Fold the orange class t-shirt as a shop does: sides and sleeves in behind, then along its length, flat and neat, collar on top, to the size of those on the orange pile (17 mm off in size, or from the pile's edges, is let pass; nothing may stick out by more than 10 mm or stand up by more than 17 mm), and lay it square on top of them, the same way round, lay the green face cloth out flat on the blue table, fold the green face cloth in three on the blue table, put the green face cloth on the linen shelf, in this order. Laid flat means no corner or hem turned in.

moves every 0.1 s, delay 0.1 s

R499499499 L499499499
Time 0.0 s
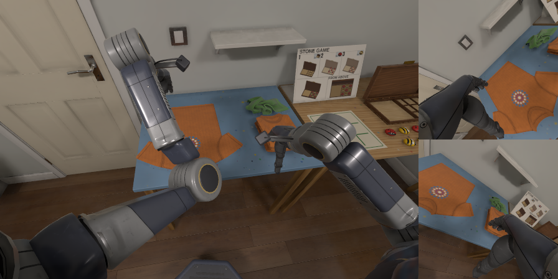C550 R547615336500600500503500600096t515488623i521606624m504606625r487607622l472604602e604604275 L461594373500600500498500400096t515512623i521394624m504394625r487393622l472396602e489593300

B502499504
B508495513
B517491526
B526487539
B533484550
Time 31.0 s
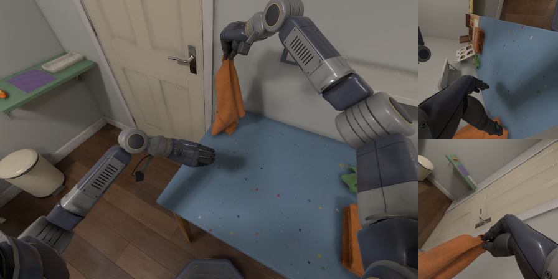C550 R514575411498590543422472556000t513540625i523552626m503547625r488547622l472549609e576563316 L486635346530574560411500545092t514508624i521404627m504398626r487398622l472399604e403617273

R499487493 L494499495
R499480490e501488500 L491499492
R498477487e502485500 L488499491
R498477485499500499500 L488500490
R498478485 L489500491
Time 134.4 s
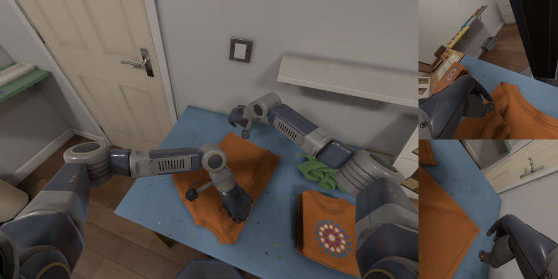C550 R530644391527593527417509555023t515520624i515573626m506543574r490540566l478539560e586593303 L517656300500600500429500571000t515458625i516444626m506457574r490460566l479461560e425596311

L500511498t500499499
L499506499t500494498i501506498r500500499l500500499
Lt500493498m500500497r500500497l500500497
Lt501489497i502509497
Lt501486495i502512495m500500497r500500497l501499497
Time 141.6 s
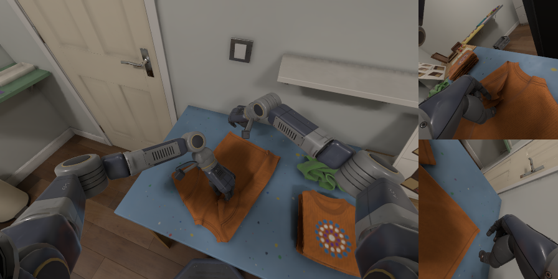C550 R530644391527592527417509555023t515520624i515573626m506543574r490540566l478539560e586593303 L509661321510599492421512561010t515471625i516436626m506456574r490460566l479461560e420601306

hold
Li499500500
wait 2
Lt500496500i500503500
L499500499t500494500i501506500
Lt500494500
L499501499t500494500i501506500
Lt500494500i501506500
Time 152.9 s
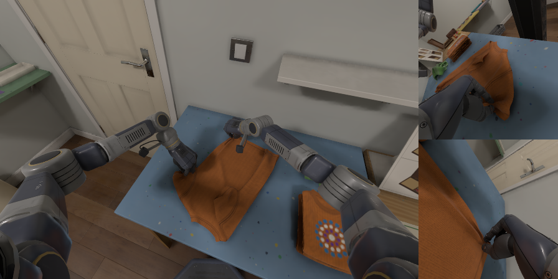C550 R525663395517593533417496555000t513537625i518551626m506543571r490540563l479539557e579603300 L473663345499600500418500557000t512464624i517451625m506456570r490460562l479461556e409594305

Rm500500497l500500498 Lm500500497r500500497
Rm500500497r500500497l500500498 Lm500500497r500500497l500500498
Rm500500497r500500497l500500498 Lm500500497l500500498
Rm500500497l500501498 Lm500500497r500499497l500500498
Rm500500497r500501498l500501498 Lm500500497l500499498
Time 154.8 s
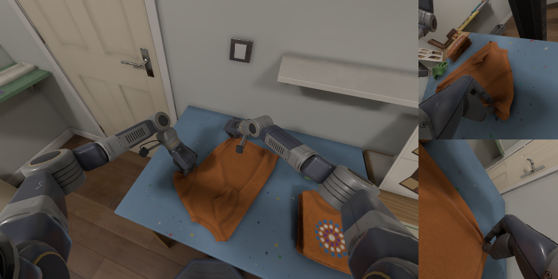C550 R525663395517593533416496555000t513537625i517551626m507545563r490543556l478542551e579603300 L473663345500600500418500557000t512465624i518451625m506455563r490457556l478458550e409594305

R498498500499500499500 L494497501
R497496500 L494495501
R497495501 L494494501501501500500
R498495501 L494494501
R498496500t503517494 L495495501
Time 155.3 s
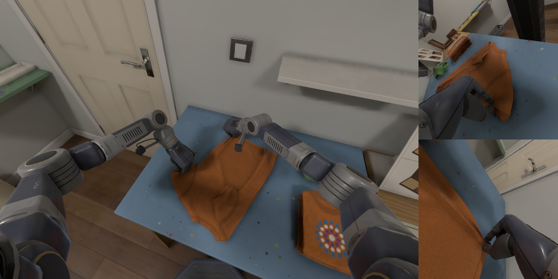C550 R524661395518593532416497555000t513537625i517551626m507545563r490543556l478542551e579602301 L470661346500600500418499557000t512465624i518451625m506455563r490457556l478458550e407593304

R498496499 L497496500
hold
hold
L500500499
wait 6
R501498499500501500500 L501494498499500498500
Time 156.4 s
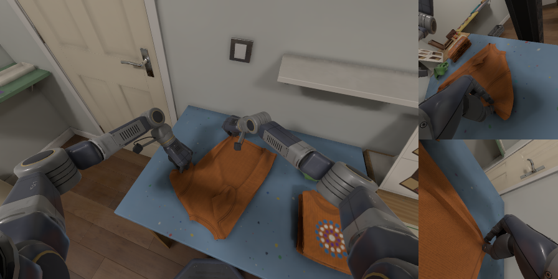C550 R523660395518593532416497555000t513537625i517551626m507545563r490543556l478542551e578602301 L469660346499600500418499557000t512465624i518451625m506455563r490457556l478458550e407592304

R502495498500502500500 L502488497498500496500
R502493497501502500500 L504484496497501495500
R503492496501502499500 L505481494497501496500
R504493496500502500500 L507480493498501497500e499493503
R504493496 L508481493
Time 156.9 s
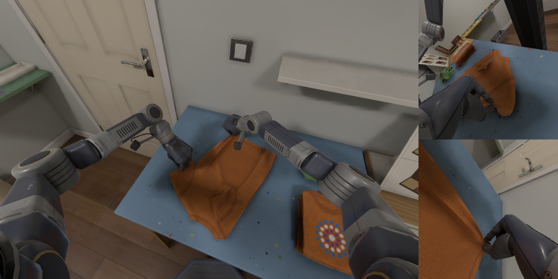C550 R524658394520593532418497558000t513537625i517551626m507545563r490543556l478542551e581602300 L471652344506600496419507558000t512465624i518451625m506455563r490457556l478458550e405591303

R504494495501500501500 L510483492500500500500
R504495495502500501500 L512483490501500502500
R505495494502500503500 L513483488503500505500
R506495494502499504500 L515484487504500506500
R506496494503499504500 L516488487505500507500
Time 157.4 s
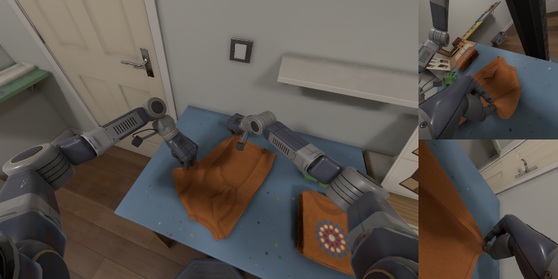C550 R527655392516592534419493558000t513537625i517551626m507545563r490543556l478542551e585604297 L477643340502600499419502559000t512465624i518451625m506455563r490457556l478458550e404587304

R506497494504499504500 L517491487506500507500e503487508
R506499494503499504500 L517495486506500507500e505487509
R506499495502499504500 L517497486505500507500
R506499494503499503500 L518499485505500506500
R507500494503499503500 L519500484505500506500
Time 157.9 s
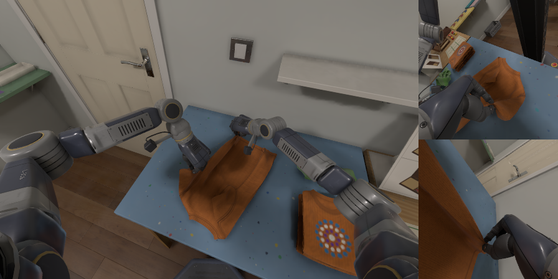C550 R530654390509591540418484556000t513537625i517551626m507545563r490543556l478542551e589607290 L486640333488599509420486558000t512465624i518451625m506455563r490457556l478458550e407581309

R506500494503499504500 L519499485505500507500
R506500494502499504500 L518500485505500508500
R505500495502499503500 L518502485506500507500e519489512
R505500496503499503500 L517504486506500507500
R504501495503499503500 L515507487506500508500
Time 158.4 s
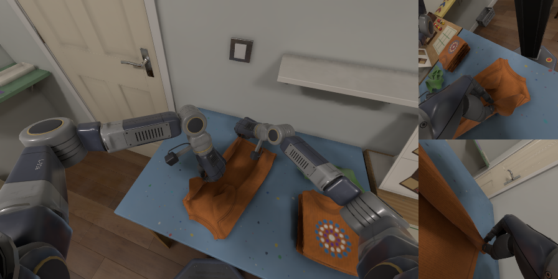C550 R533654388502590544419476553000t513537625i517551626m507545563r490543556l478542551e591611284 L495640326475595519423469556000t512465624i518451625m506455563r490457556l478458550e418576316

R504501496503499504500 L515512487506500508500
R504502496503499504500 L515514487506500507500
R505503496502499503500 L514515488506500507500
R504503496502499503500e501503494 L511515490506500507500
R504503495502500503500 L509514492505500507500
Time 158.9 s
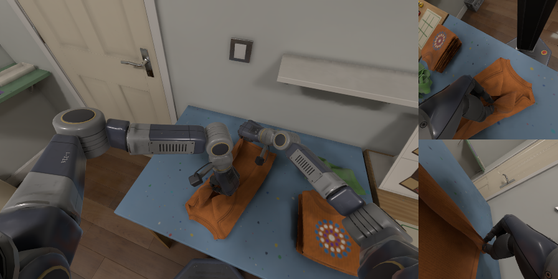C550 R535656386495587549420468550000t513537625i517551626m507545563r490543556l478542551e591614279 L503647320461588529429452551000t512465624i518451625m506455563r490457556l478458550e432575320

R503503496502500502500 L507512494504500506500
R502501497502500502500 L505509495503500504500
R501500498501500501500 L501505497
hold
hold
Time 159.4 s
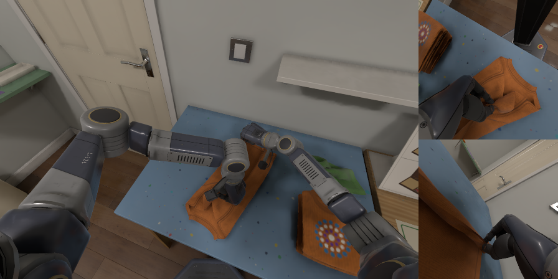C550 R536657385492586551421463549000t513537625i517551626m507545563r490543556l478542551e591616277 L506652318454582533433443548000t512465624i518451625m506455563r490457556l478458550e439576321

hold
hold
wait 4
Rt503514495i502486494m500500501r500500501 Lt504487496i501512495m500500501l500500501
Rt503503498i500499499m500499505r500499502l501499503 Lt503497498i499499499m500501505r500502504
Rt502491500i498516501m500498508r500499505l501497505 Lt503508500i497481502m500501509r500503508l501502505
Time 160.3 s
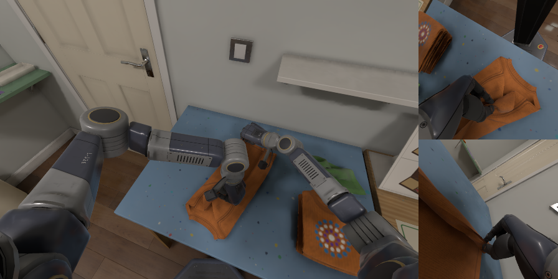C550 R536657385492586551421464549000t513537624i517552626m507544564r490543557l478542552e591616277 L506652318454583533433444548000t512465624i518451625m506455564r490457557l478458551e439576321

Rt502487500i498518500m500500506r500498505l500498504 Lt503511500i497477501m500499508r500502506l501503508
Rt501486500i498518499m500500506r500499504l500499503 Lt502513501i498480500m500500506
Rt500492500i499508499m500500505 Lt500507501i499492499m500501503r500500502
Rt500498500m500499503r500500502l500500502 Lt500502500m500501502r500500502
Rm500500502r500500502 Li500501500r500500502l500500501
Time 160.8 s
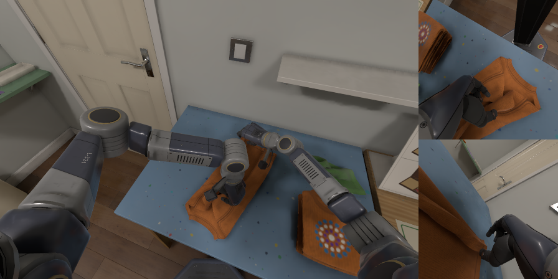C550 R536657385492586551421464549019t515523624i515571625m507543574r490541563l478539557e591616277 L506652318454583533433444548019t515477624i515429625m507457574r490460564l479461559e439576321

Ri500499500r500500502l500500502 Lr500500502
Rr500500502
hold
Rl501500501
Rr500499501
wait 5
R502499496500500499500 L504499496e506497501
R507498493499500498500 L509499492499500499500
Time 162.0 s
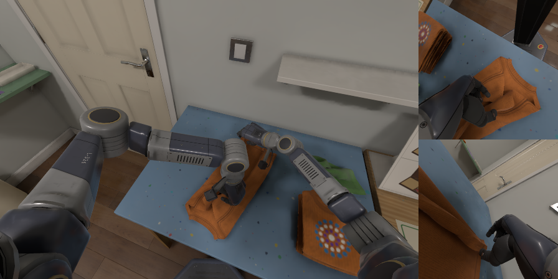C550 R537657385493586551421464549018t515524624i515570625m507543574r490540566l479539559e591616276 L507652318454583533433444548018t515476624i515430625m507456574r490460566l478461560e440576321

R511497491498500497500 L513498488498500498500
R513495489497500497500 L513498486497499496500
R511494489497501496500 L507497487496500495500
R509493489496501496500 L500496489496500494500
R507490489495501496500 L495493491495500493500
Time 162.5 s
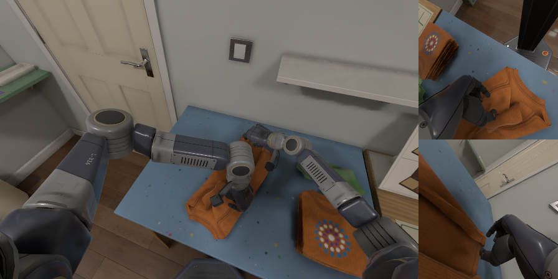C550 R543655380499589546419472551018t515524624i515570625m507543574r490540566l479539559e596614273 L512651312461588528429452551018t515476624i515430625m507456574r490460566l478461560e440578321

R506488489495501495500 L493490491494500492500
R505485488495501494500e512487503 L492487490494500491500
R505483488495501494500 L492484490494500491500
R503482489495501495500 L490483491493500491500e472502493
R501482490495501496500 L489484492493500491500
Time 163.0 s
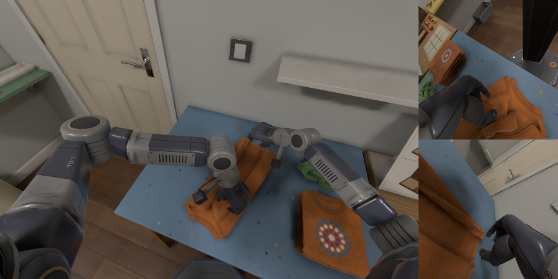C550 R547647374508592538418485555018t515524624i515570625m507543574r490540566l479539559e602608274 L508644306476596517423471556018t515476624i515430625m507456574r490460566l478461560e426580318

R500484492495501496500 L491486494494500492500
R500488494496501497500 L493490495495500494500
R499494497498501498500 L495494497
L498498498499500499500
hold
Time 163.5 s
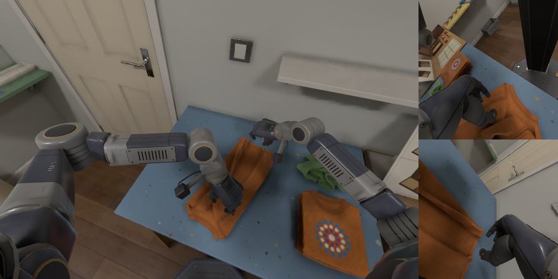C550 R547642371514594533418492557018t515524624i515570625m507543574r490540566l479539559e604604276 L506640304485598510420482558018t515476624i515430625m507456574r490460566l478461560e418582314

R500499498
hold
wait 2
R499500500
R498500501500499500500 L499500500500499500500 B500500498
R496499501 L498500500 B499501496
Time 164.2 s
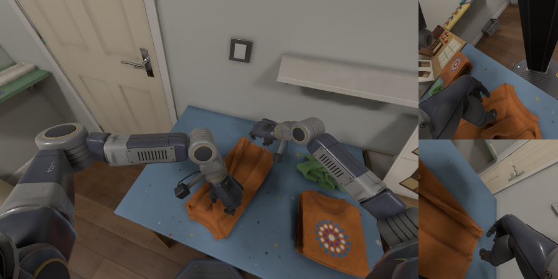C550 R547642371513594532418492557018t515524624i515570625m507543574r490540566l479539559e603604276 L506640304485598510420482558018t515476624i515430625m507456574r490460566l478461560e418582314

R495499502500499500500 L498499500500499500500 B499502495
R494499502500498500500 L497499500500498500500 B499502493
R492499503501498500500 L496499501 B498502491
R491499505501498500500 L496500502500498500500 B498502489
R490499505500498500500 L496500502501497500500 B498503488
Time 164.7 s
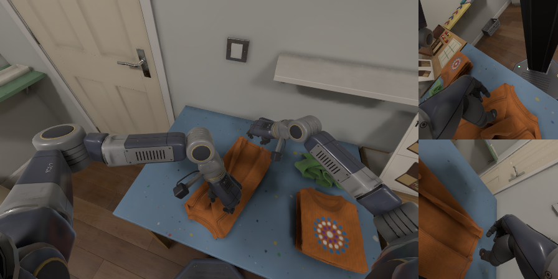C550 R544642373512594533417492554018t515524624i515570625m507543574r490540566l479539559e602604279 L505640305485598510419482555018t515476624i515430625m507456574r490460566l478461560e416582314

R488499506500497500500 L495500502501497500500 B498503486
R487499507500497500500 L494500502500497500500 B497504485
R486499507500497500500 L494499502500497500500 B497504484
R485499507500496500500 L493499502500496500500 B497504482
R484499507501496500500 L493499503500496500500 B497504481
